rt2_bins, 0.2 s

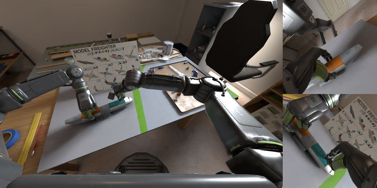R 446 120 90, -1 0 -100, 67 75 -1, 0, tips 15 44 121, 25 49 125, 5 49 125, -10 42 59, -22 40 53. L 363 286 65, -1 1 -100, 90 43 0, 48, tips 15 -14 124, 23 -78 125, 6 -77 125, -10 -43 56, -22 -42 51. Base. Head 0 49. Camera 100 2 535, 65 0 -76, 0 -100 0

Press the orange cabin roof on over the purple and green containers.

0 128 128 128 128 128 128 255 128 128 128 128 128 128 128 128 128 128 128 128 128 128 129 128 128 128 128 128 128 105 128 128 128 128 128 128 128 127 128 128 129 131 128 129 131 128 128 128 128 128
